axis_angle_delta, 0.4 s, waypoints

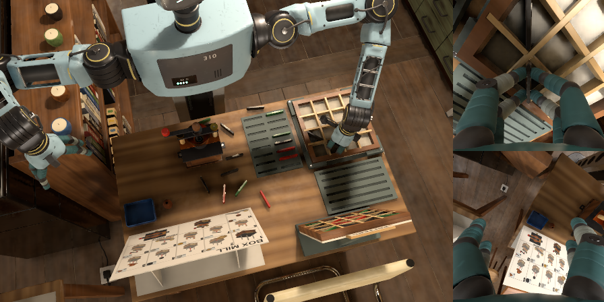R 286 -393 353, 0 0 -100, -50 87 0, 112, tips 19 -66 131, 19 66 131, -19 66 131, -19 -66 131. L 301 427 35, 1 -2 -100, -70 71 -1, 0, tips 18 8 130, 19 -8 131, -19 -8 130, -19 8 130. Base. Camera 686 -37 1232, -35 6 -93, 23 97 -2

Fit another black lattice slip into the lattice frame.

right position: 0.0 0.0 0.0; ring: 0.0 0.0 0.0
left position: 0.0 0.0 0.0; gripper: 1.2; thumb: 0.0 0.7 0.1; index: 0.0 -0.8 0.0; middle: 0.0 -0.7 0.0; ring: 0.0 0.8 0.0
base: 0.0 0.0 0.0
